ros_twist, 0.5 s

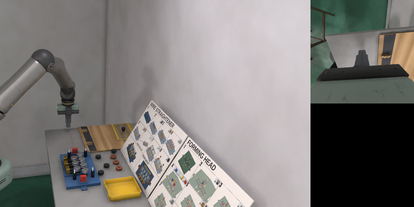R 585 -90 35, 0 0 -100, 59 -80 0, 0. Base. Camera -945 -993 807, 91 25 -33, 29 -96 7

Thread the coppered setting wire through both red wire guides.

twist: {linear: {x: -0.075, y: -0.056, z: 0.000}, angular: {x: 0.00, y: 0.00, z: 0.00}}
gripper: {position: 0.000}
cmd_vel: {linear: {x: 0.000, y: 0.000}, angular: {z: 0.000}}
